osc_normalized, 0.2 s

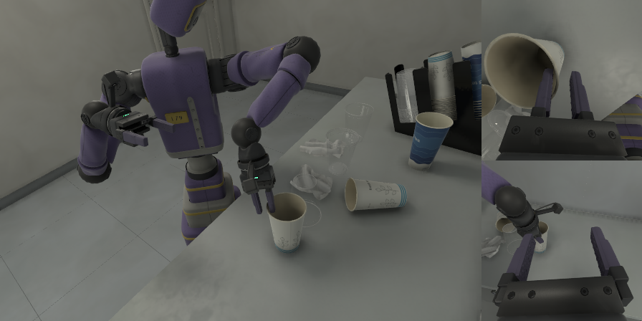R 357 -22 1099, 58 81 -7, 81 -56 19, 68. L 415 179 902, 36 12 -93, -27 -94 -22, 20. Camera 868 126 1385, -80 2 -60, 10 99 -11

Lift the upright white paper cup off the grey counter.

[0.003, 0.008, -0.003, -0.001, 0.003, 0.007, -1.00, -0.056, -0.017, 0.168, -0.003, 0.004, 0.021, 0.32]
